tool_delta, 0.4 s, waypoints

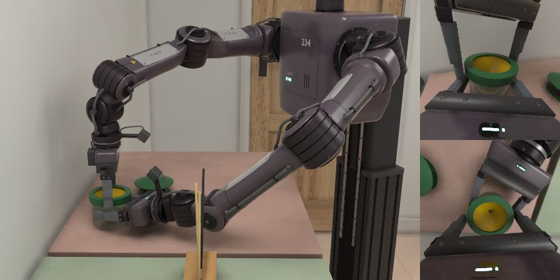R -241 479 1164, 0 100 0, 12 0 -99, 110. L -237 513 1162, -89 17 42, 43 0 90, 89. Base. Camera 1406, 0 28 96, 100 0 0

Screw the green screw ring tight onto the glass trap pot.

R502499500 L500500500500500500494 B500500500
